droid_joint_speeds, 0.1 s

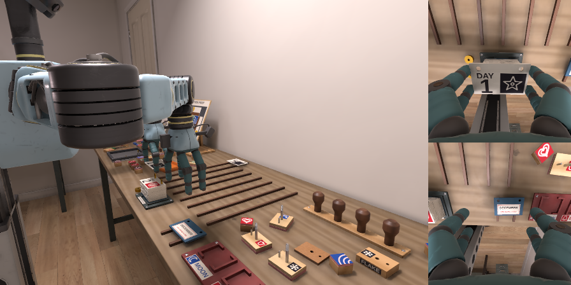R joints 75 82 -75 137 -91 92 -38, 327 -269 130, 0 0 -100, 4 -100 0, 94, tips 19 -55 131, 19 55 131, -19 55 131, -19 -55 131. L joints 86 9 -89 107 -94 92 7, 329 -49 119, 2 1 -100, 0 -100 -1, 85, tips 18 51 131, 19 -51 131, -19 -51 131, -19 51 131. Torso joints 711. Base. Camera 89 -821 357, 50 84 -22, 85 -52 -4

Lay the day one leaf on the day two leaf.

[0.01, 0.05, 0.02, 0.09, 0.01, 0.00, 0.05, 0.15, 0.000, 0.000, 0.000, 0.000, 0.000, 0.000, 0.000, 0.000, 0.000, 0.000, 0.000, 0.000, 0.01, 0.02, 0.01, 0.09, 0.00, 0.01, 0.07, 0.37, 0.000, 0.000, 0.000, 0.000, 0.000, 0.000, 0.000, 0.000, 0.000, 0.000, 0.000, 0.000, 0.000, 0.009, -0.002, 0.00]
